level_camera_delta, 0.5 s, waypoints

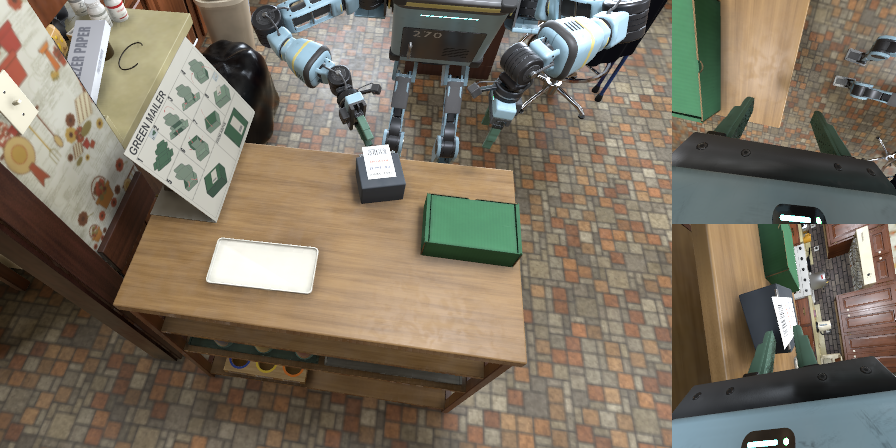R 76 934 840, 38 21 -90, 2 -97 -22, 26. L 385 871 804, -10 99 -6, 16 8 98, 80. Base. Camera 1879, -1 86 52, 100 2 0

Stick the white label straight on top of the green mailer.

R508507482496500500474 L500500500
